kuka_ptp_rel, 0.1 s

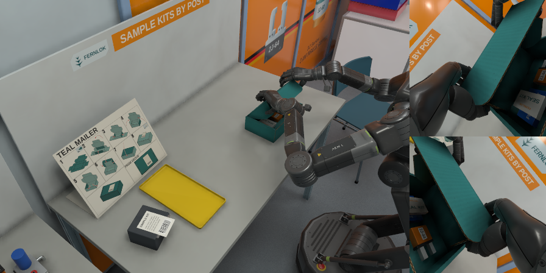R joints 31 28 -34 109 21 -50 6, 560 -100 164, 56 8 -83, 66 56 50, 49, tips 17 16 125, 21 79 125, 4 80 125, -12 80 122, -28 82 109. L joints 52 43 -64 109 15 -42 37, 561 100 164, 56 -8 -83, -66 56 -50, 49, tips 17 -16 124, 21 -80 125, 4 -79 125, -13 -80 122, -27 -82 109. Torso joints 371. Base. Camera -64 1257 1125, 49 -57 -66, -77 -64 -2

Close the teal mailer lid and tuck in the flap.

R: PTP_REL {A1 -2.41, A2 0.16, A3 0.47, A4 0.27, A5 -2.06, A6 3.87, A7 -0.13}
R: GRIP(47.9)
R: SET_thumb({thumb_x -0.3, thumb_y -1.1, thumb_z 0.2})
L: PTP_REL {A1 -2.99, A2 0.22, A3 1.36, A4 0.21, A5 -4.34, A6 2.68, A7 1.29}
L: GRIP(48.1)
